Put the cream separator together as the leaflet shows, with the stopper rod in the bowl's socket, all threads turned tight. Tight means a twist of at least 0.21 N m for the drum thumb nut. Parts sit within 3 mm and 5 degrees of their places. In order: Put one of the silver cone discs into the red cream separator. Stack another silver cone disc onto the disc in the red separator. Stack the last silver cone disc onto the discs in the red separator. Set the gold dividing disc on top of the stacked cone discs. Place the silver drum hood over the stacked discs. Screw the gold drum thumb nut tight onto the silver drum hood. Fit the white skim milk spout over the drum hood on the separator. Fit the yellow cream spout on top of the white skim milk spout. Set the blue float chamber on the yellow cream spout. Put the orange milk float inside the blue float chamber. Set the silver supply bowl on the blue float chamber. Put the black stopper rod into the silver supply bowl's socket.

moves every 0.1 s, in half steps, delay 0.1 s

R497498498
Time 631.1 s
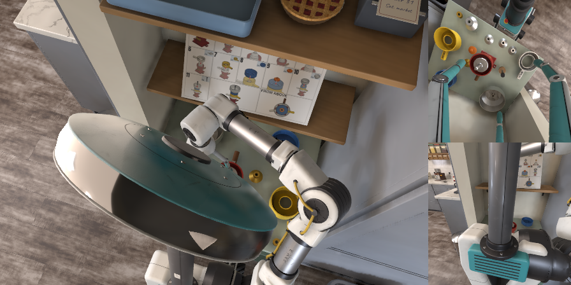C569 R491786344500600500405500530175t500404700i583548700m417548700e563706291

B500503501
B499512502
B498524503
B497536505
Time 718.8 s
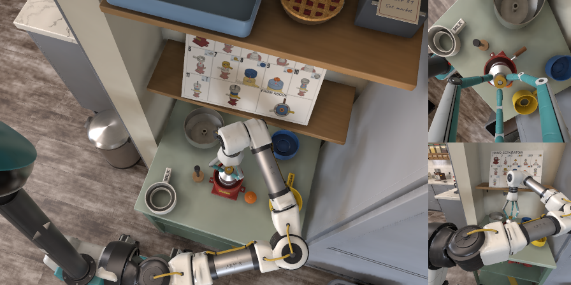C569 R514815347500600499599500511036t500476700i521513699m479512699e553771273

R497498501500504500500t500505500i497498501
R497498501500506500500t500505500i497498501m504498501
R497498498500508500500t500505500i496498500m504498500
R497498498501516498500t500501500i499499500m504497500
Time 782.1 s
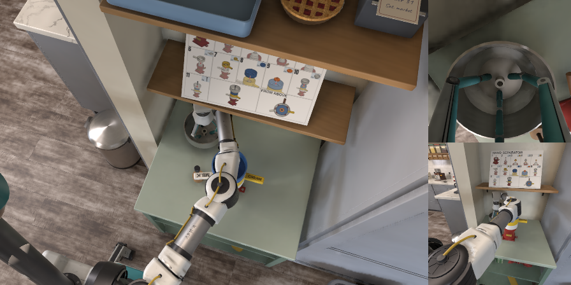C569 R490862406500600501532501405044t500472699i525514699m476514699e506779317

hold
Rt500502500i498499500m502499500
Rt500504500i496498500m504498500
hold
Rt500504500i496498500m504498500
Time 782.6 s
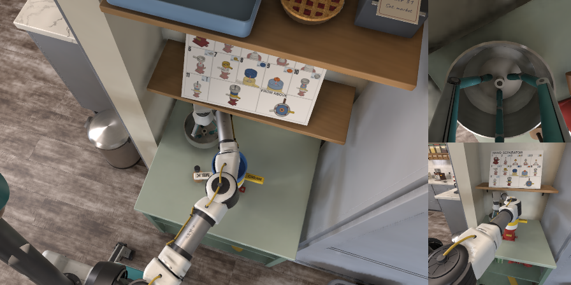C569 R490862406500600501532501405037t500475699i522513699m478512699e506779317

Rt500504500i497498500m504498500
Ri497498500
Rt500504500i497498500m503498500
Ri497498500m503498500
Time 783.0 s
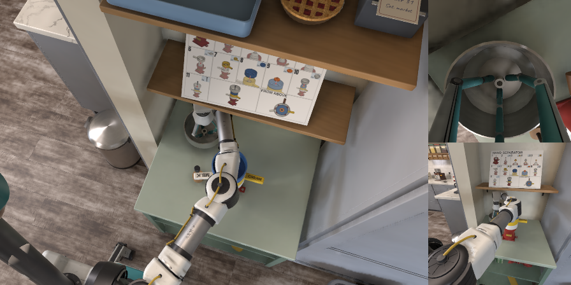C569 R490862406500600501532501405028t500480699i518511699m483510699e506779317

Rt500503500i497498500m503498500
Rt500503500i497498500m503498500
Rt500503500i497498500m504498500
Rt500499500i496498500m499500500
Rt500507497i490494496m511494496
Rt500517494i478488491m523487490
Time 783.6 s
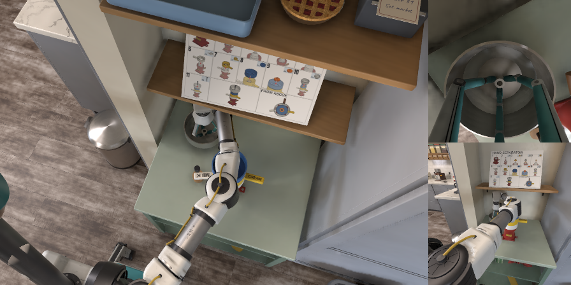C569 R490862405500600501532501405020t500484699i514508699m486508699e506779317

R495496497t500520493i475485488m527485488
R492490487498500499500
R485482473i475485488m525487489
R469480446
R451484422t500521492i471484486m528485487
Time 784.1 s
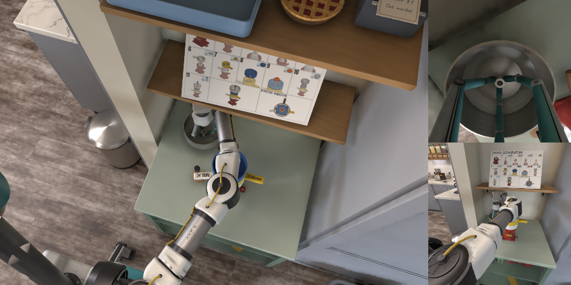C569 R489861404500600500532500405017t500485698i514507699m487507699e507779316

R429488404t500524490i467482483m532483484
R413490403t500527489i464479481m535482482e536482464
R399490410t500526490
R394488417t500525490i464478480m536482481
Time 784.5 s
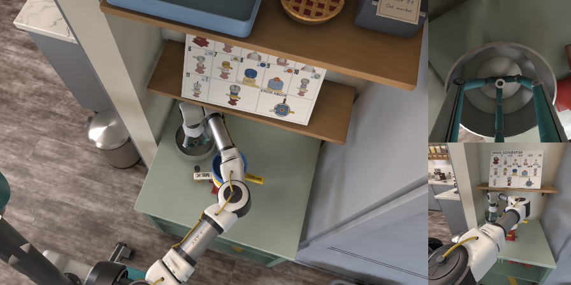C569 R479860390501600501532500405016t500487697i513508699m487507699e516775309

R404478424
R422458426
R446426433
R465398441
